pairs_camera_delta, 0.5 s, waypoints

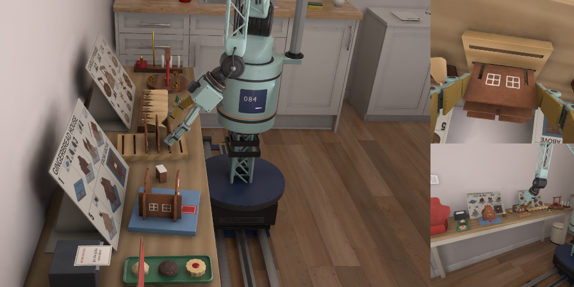R -171 -45 1788, -68 68 28, 15 50 -85, 125. Base. Camera 944, 6 -86 -50

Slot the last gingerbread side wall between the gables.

position x=+30 y=-26 z=-83 rotation rx=-12.7 ry=+10.3 rz=+2.5 grip=-9 | base forward=+0 left=+0 turn_left=+0.0
